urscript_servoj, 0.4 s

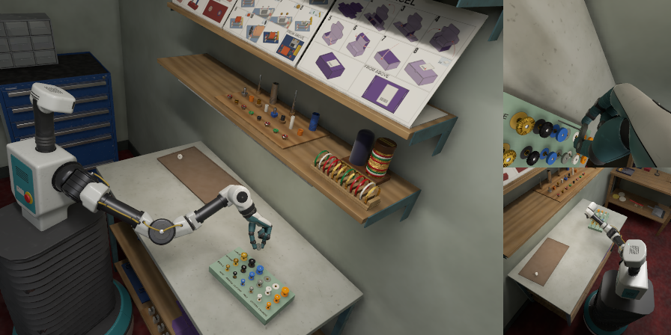R joints 42 61 70 19 -88 -13, 399 -759 128, -45 -42 -79, 85 -47 -23, 10, tips 15 28 125, 16 62 126, 7 44 68, -10 41 60, -22 40 54. Torso joints 238. Base. Camera -521 -1205 1189, 71 41 -57, 57 -81 13
servoj([0.7268, 1.0668, 1.2130, 0.3330, -1.5390, -0.2196])
rq_move(229)
set_thumb([0.015, 0.028, 0.125])
set_index([0.016, 0.062, 0.126])
set_middle([0.007, 0.044, 0.068])
set_ring([-0.010, 0.041, 0.060])
set_little([-0.022, 0.040, 0.054])
set_torso([0.238])
set_base([0.000, 0.000, 0.0000])

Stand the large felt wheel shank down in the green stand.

servoj([0.5332, 1.1087, 1.0254, 0.1112, -1.2145, 0.0860])
rq_move(255)
set_thumb([0.016, 0.033, 0.124])
set_index([0.016, 0.058, 0.125])
set_little([-0.021, 0.040, 0.054])
set_base([0.000, 0.000, 0.0001])
